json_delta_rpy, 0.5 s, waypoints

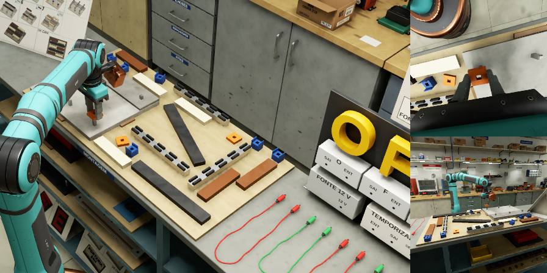R 437 325 947, 0 -1 -100, -6 100 -1, 37. Camera -250 -962 2119, 51 55 -66, 77 -64 5

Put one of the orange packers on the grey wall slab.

{"arm": {"position": {"x": -0.3, "y": 4.3, "z": -2.5}, "rotation": {"roll": 0.3, "pitch": 0.2, "yaw": 1.2}, "grip": 0.25}}
